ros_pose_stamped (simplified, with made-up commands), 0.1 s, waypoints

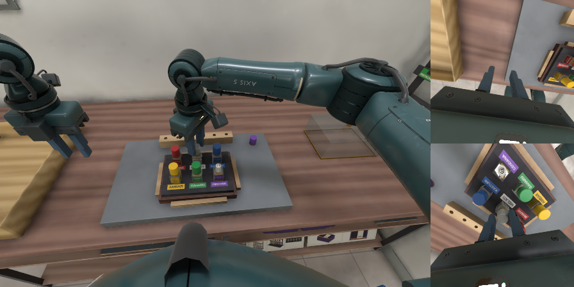R 462 7 114, 0 0 -100, -80 60 0, 29. L 430 278 160, 1 0 -100, -6 -100 0, 34. Base. Camera 110 -8 478, 70 -7 -71, -10 -99 0
right_pose: {position: {x: 0.4622, y: 0.0067, z: 0.1145}, orientation: {x: -0.450, y: 0.893, z: -0.001, w: 0.000}}
right_gripper: {position: 0.0292}
left_pose: {position: {x: 0.4296, y: 0.2776, z: 0.1603}, orientation: {x: 1.000, y: -0.028, z: 0.004, w: 0.000}}
left_gripper: {position: 0.0340}
base: {forward: 0.0000, left: 0.0000, turn_left: 0.000}

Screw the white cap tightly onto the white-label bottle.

right_pose: {position: {x: 0.4620, y: 0.0068, z: 0.1140}, orientation: {x: -0.658, y: 0.753, z: -0.001, w: 0.000}}
right_gripper: {position: 0.0286}
left_pose: {position: {x: 0.4293, y: 0.2776, z: 0.1599}, orientation: {x: 1.000, y: -0.028, z: 0.004, w: 0.000}}
base: {forward: 0.0002, left: 0.0003, turn_left: 0.000}
